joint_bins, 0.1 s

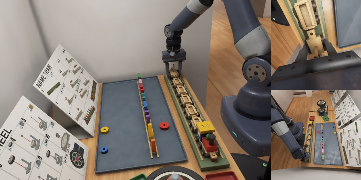R joints 56 38 94 0 47 33, 302 -358 55, 1 -1 -100, 100 1 1, 53. Torso joints 448. Base. Camera 518 661 601, -1 -85 -52, -99 7 -10

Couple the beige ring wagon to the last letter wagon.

128 129 128 128 127 128 97 128 128 128 128
